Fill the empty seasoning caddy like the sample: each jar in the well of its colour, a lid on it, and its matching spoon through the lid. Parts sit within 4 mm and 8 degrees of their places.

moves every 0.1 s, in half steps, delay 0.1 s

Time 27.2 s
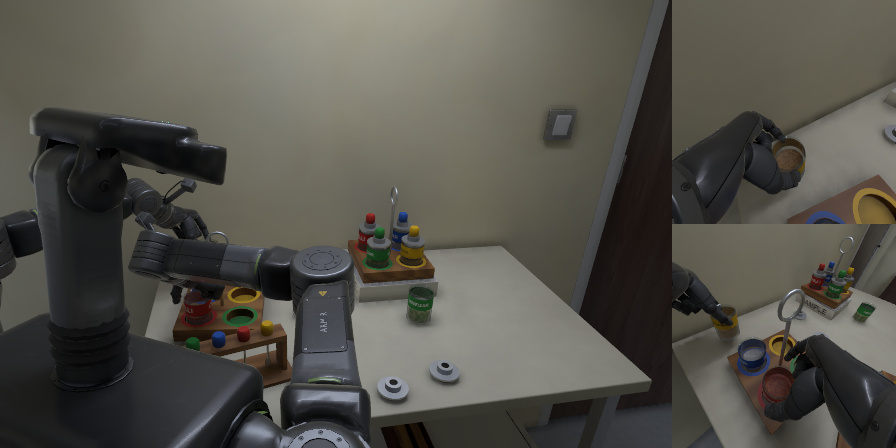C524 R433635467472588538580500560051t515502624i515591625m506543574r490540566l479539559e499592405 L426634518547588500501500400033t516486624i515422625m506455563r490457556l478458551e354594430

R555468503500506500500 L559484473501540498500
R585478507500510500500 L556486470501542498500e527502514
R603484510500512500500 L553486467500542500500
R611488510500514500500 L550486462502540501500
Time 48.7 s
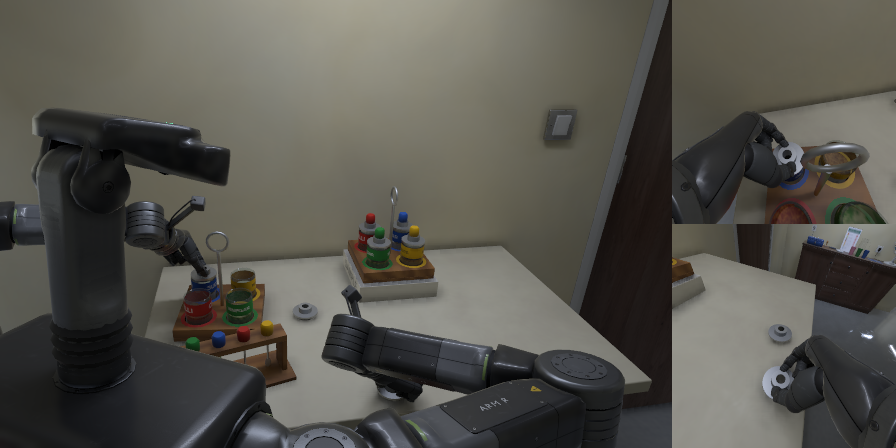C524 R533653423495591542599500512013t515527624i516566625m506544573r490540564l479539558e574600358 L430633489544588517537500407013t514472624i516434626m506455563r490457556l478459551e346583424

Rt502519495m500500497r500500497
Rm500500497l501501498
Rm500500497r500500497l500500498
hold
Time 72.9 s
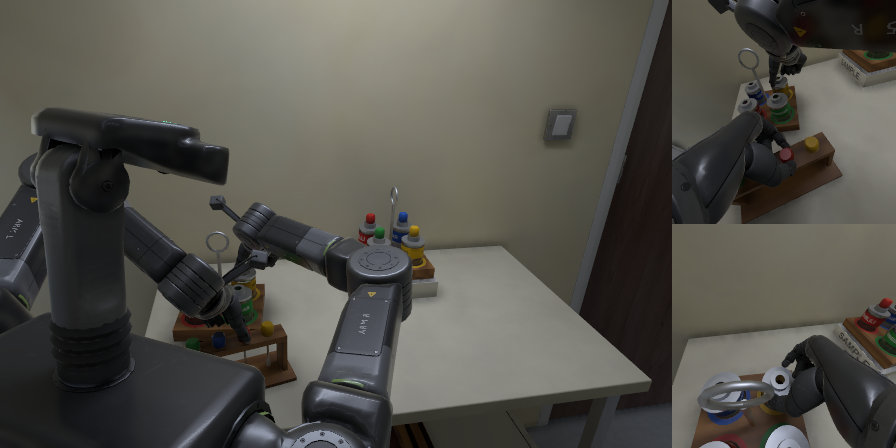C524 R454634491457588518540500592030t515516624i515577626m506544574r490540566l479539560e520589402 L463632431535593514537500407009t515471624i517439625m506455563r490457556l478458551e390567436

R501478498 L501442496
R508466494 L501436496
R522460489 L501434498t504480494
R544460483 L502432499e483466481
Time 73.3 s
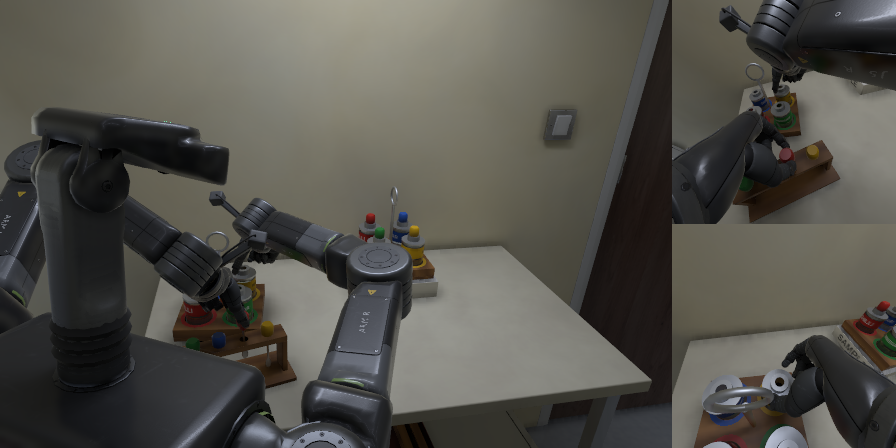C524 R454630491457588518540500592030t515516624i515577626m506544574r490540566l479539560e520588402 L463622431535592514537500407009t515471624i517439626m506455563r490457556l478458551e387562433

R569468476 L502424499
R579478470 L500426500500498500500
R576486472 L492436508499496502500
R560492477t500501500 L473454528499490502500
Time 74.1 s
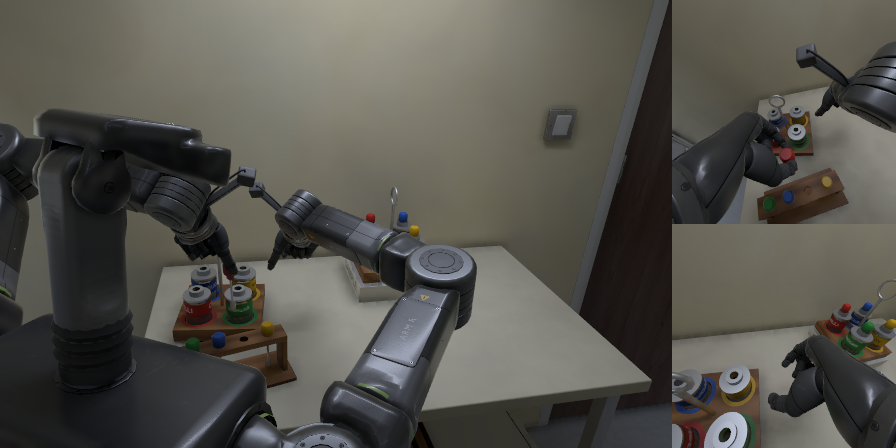C524 R475624484457588519540500592029t515516624i515577626m506544574r490540566l479539560e540584394 L455602440533593517546500411009t517471624i517439625m506455563r490457556l478458551e374556428

R501498498 L424504587502470501500
L430510580502472501500
L438512572500476500500
L451514557502482501500
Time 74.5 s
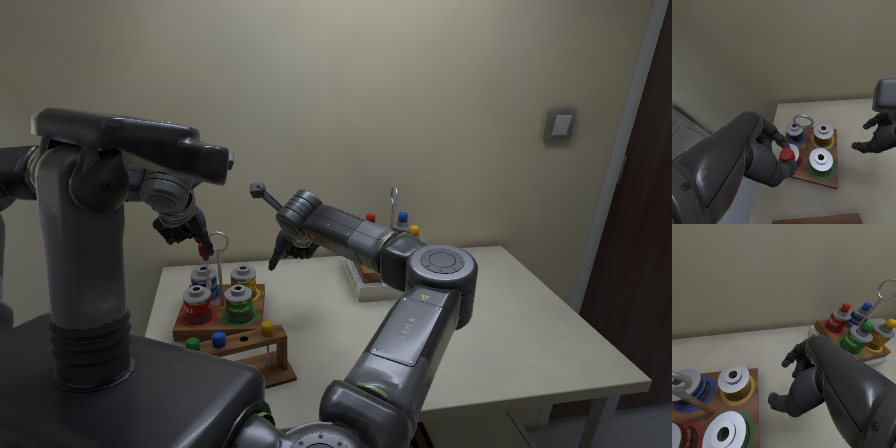C524 R475624484457588518540500592029t515516624i515577626m506544574r490540566l479539560e540584394 L439603458529593523562500422009t517471624i517439625m506455563r490457556l478458551e363561426

L466516538502488501500e484514498
L483512518502492501500e492504498
L495506505
hold
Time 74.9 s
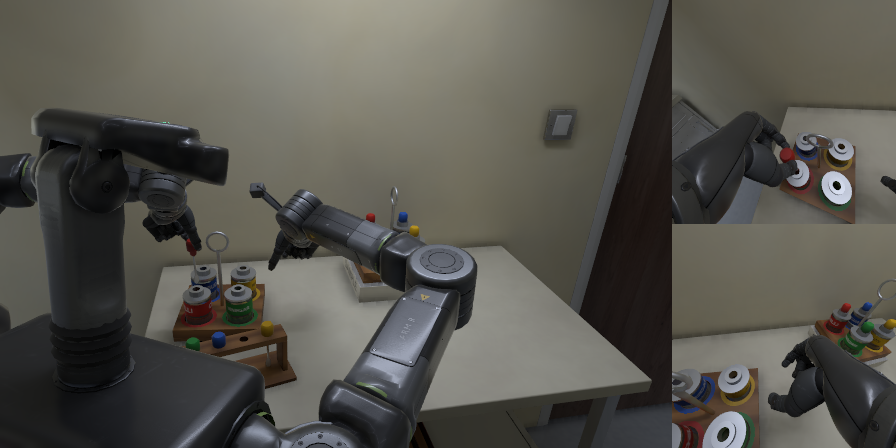C524 R475624484457588518540500592029t515516624i515577626m506544574r490540566l479539560e540584394 L432607467527593526569500428009t517471624i517439625m506455563r490457556l478458551e359565426

hold
hold
hold
L501504498
L502512499
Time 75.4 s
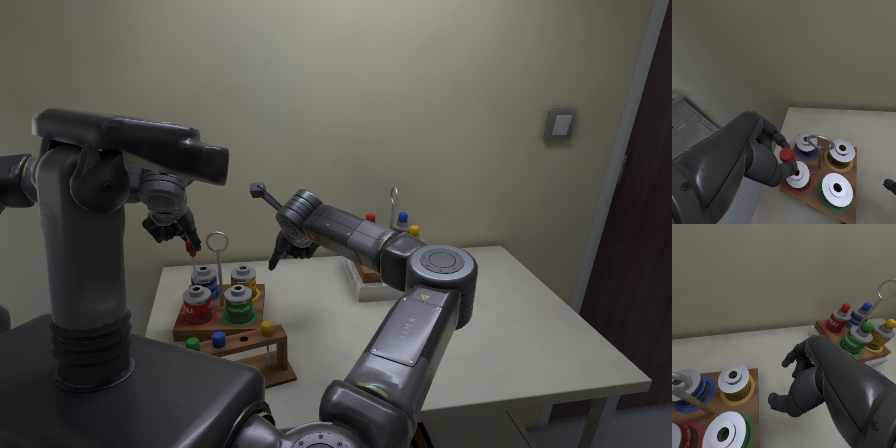C524 R475624484457588518540500592029t515516624i515577626m506544574r490540566l479539560e540584394 L431607467527593526570500429009t517471624i517439625m506455563r490457556l478458551e359565426

L501524496
L501534496
L501546496
L501556498
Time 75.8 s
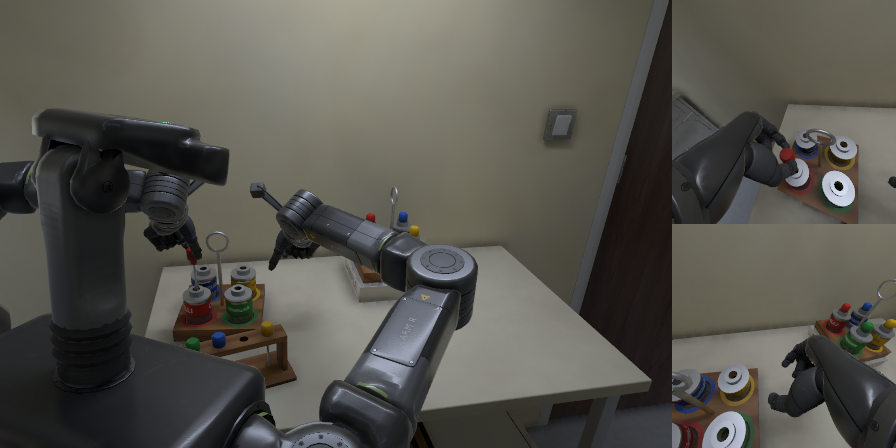C524 R475624484457588518540500592029t515516624i515577626m506544574r490540566l479539560e540584394 L431613467527593526570500429009t517471624i517439625m506455563r490457556l478458551e359567427

L501560498
L501560498e506522510
L501550496
L501536496
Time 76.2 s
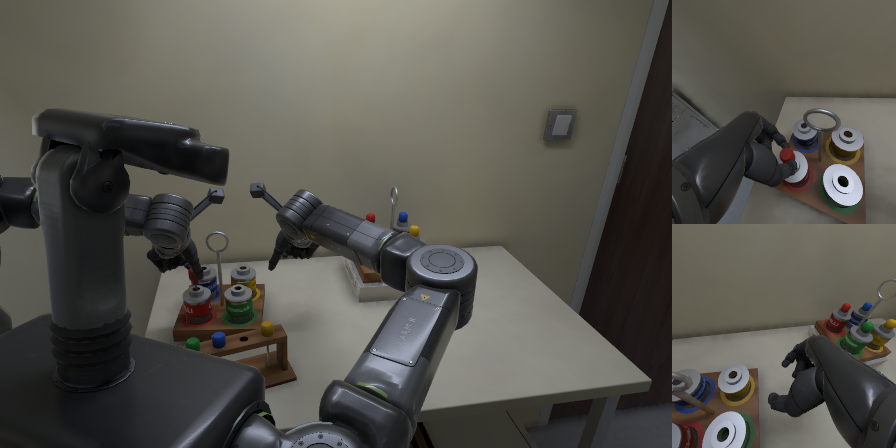C524 R475624484457588518540500592029t515516624i515577626m506544574r490540566l479539560e540584394 L431625468527593526570500429009t517471624i517439625m506455563r490457556l478458551e359572429

L501522496
L501512498
hold
hold
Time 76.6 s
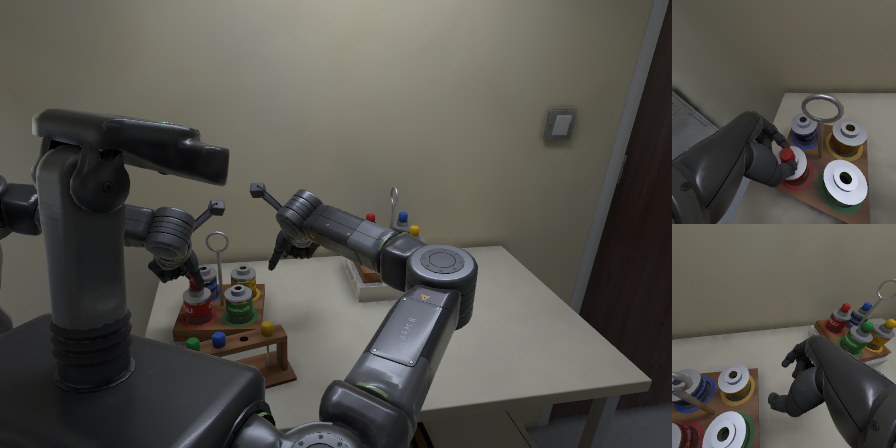C524 R475624484457588518540500592029t515516624i515577626m506544574r490540566l479539560e540584394 L431629468527593526570500429009t517471624i517439625m506455563r490457556l478458551e359574430

hold
Lt501485495i501515495
Lt500495499i500505499
Lt500501500i500499500
Lt500501500i501499500
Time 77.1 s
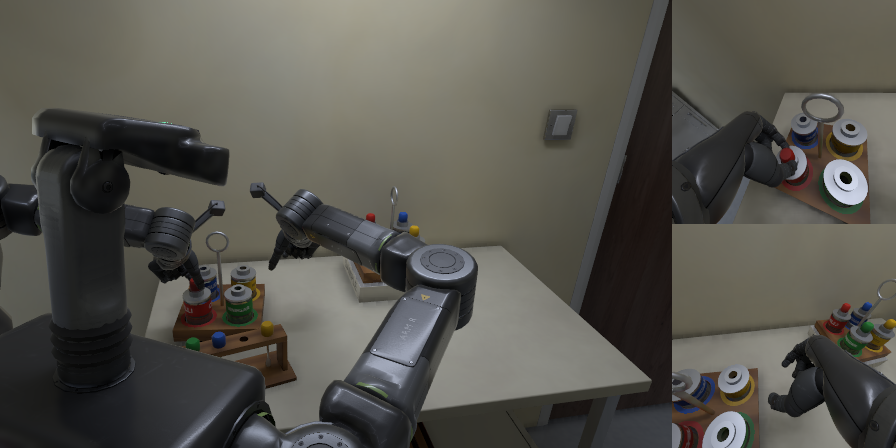C524 R475624484457588518540500592029t515516624i515577626m506544574r490540566l479539560e540584394 L431629467527593526570500429010t517471624i516438626m506455563r490457556l478458551e359574430

Lt500502500i500499500
Lt500502500i500498500
Lt500505500i500493500m500500502r500501501l500501501
Lt499510500i499488500m500501506r500501502
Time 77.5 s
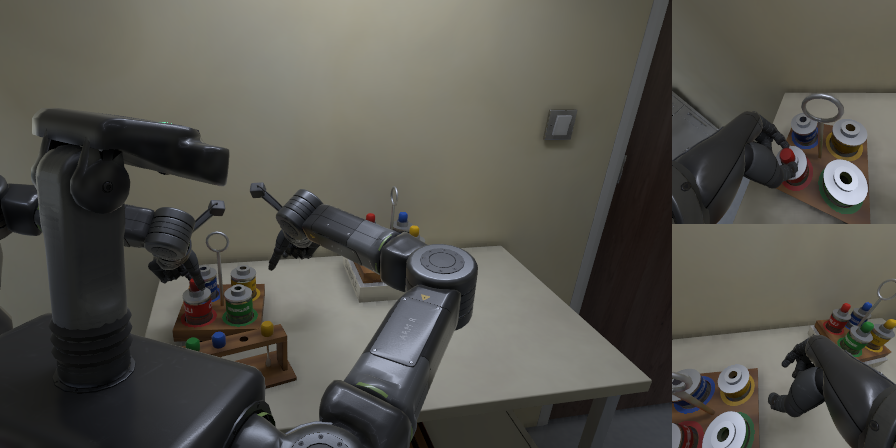C524 R475624484457588518540500592029t515516624i515577626m506544574r490540566l479539560e540584394 L431629468527593526570500429013t517474624i516436626m506455563r490457556l478458551e359574430

Li499489500m500502507r500502506l501502505
Lm500501507r500501504l501501504
Lt499502500m500500505r500501506l501501506
Lm500499504r500501505
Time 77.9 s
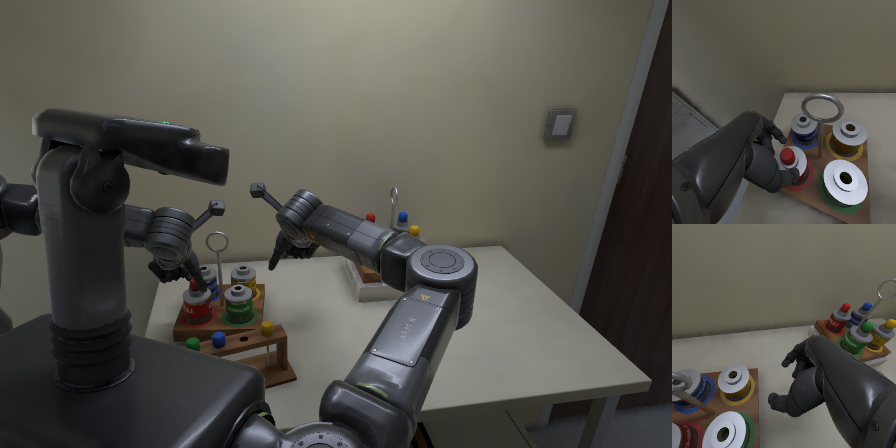C524 R475624484457588518540500592029t515516624i515577626m506544574r490540566l479539560e540584394 L431629468527593526570500429028t516483624i516424626m506457570r490459560l478460555e359574430

Ll500501504
Ll500500502
Lr500500501
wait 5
L501496496
L501484496
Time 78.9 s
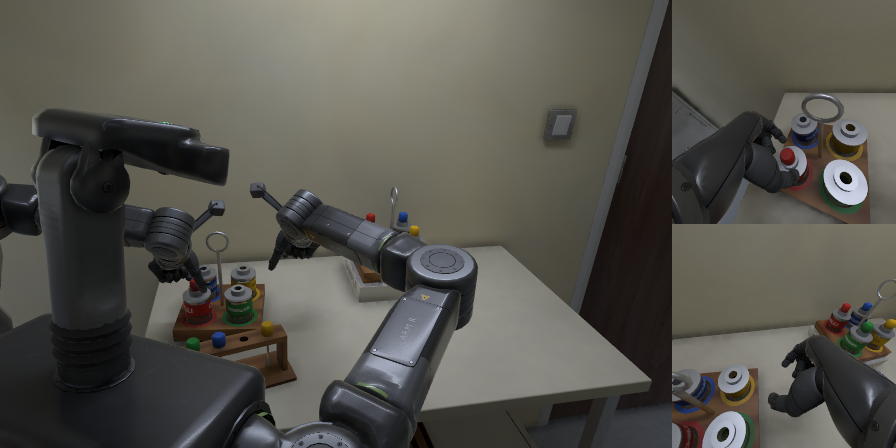C524 R475624484457588518540500592029t515516624i515577626m506544574r490540566l479539560e540584394 L431629467527593526570500429029t515484624i516423626m506456574r490460566l478461560e359574430

L501470498500502500500
L496458501500504500500
R499496496 L486454504500510500500
R496488486 L468458510500518500500
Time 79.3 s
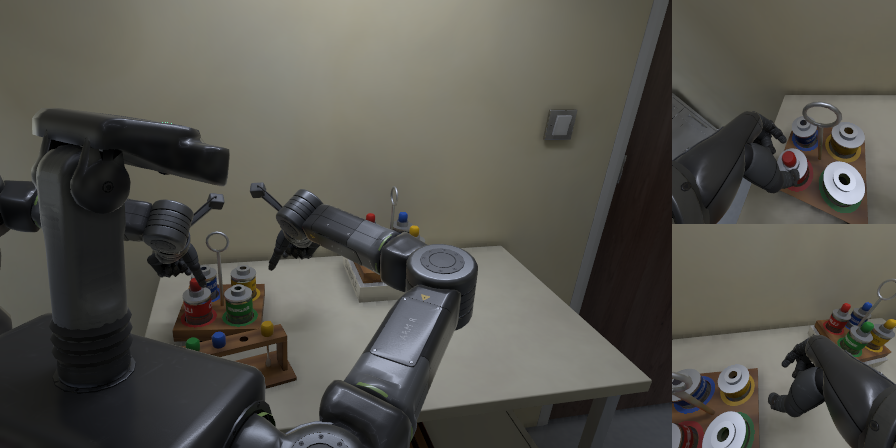C524 R475624484457588518540500592029t515516624i515577626m506544574r490540566l479539560e540584394 L431625468527593526569500428029t515484624i516423626m506456574r490460566l478461560e358573429

R489480472 L450468515500528500500e426508454
R475476447501500498500 L438478520500534500500
R459480422499500496500 L436486520500536500500
R452486405 L441490519502532501500
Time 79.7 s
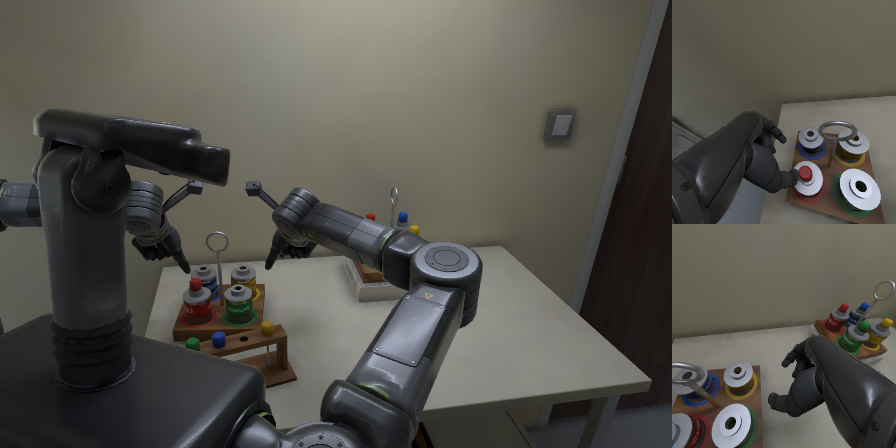C524 R473621479457588519540500592029t515516624i515577626m506544574r490540566l479539560e541582392 L423619471531593521556500417029t515484624i516423626m506456574r490460566l478461560e345574421

R449492399497500495500 L450492517502526501500
R451496395 L461494514502518501500
R449498394497500495500 L473496509500512500500
R448502396497500495500 L484498504
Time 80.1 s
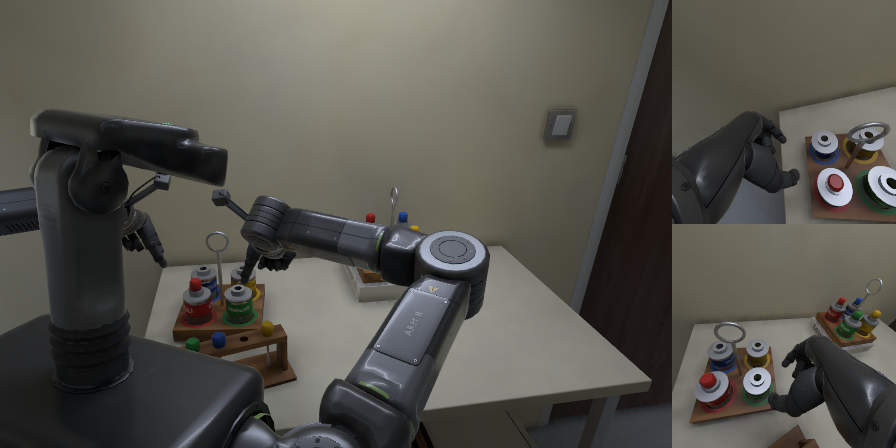C524 R463619460460590518540499592029t515516624i515577626m506544574r490540566l479539560e542578391 L412618474534593515540500408029t515484624i516423626m506456574r490460566l478461560e334581412

R446502396495498495500
R446506396
R448508396497500495500
R452510405497500495500e452474516
